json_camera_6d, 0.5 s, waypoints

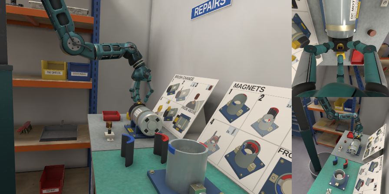R -30 8 990, -7 99 15, -97 -10 20, 42, tips 0 -29 153, 26 15 152, -25 15 153. Base. Camera 296, 7 -99 -15
{"arm": {"position": [-0.030, 0.008, 0.990], "rotation": [-0.213, 0.129, -0.969, -0.975, -0.099, 0.201], "gripper": 0.042, "thumb": [0.000, -0.029, 0.153], "index": [0.026, 0.015, 0.152], "middle": [-0.025, 0.015, 0.153]}, "base": [0.000, 0.000, 0.000]}

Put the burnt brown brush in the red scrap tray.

{"arm": {"position": [-0.030, 0.008, 0.990], "rotation": [-0.213, 0.129, -0.969, -0.975, -0.099, 0.201], "gripper": 0.023, "thumb": [0.000, -0.019, 0.153], "index": [0.018, 0.010, 0.153], "middle": [-0.016, 0.009, 0.153]}, "base": [0.000, 0.000, 0.000]}
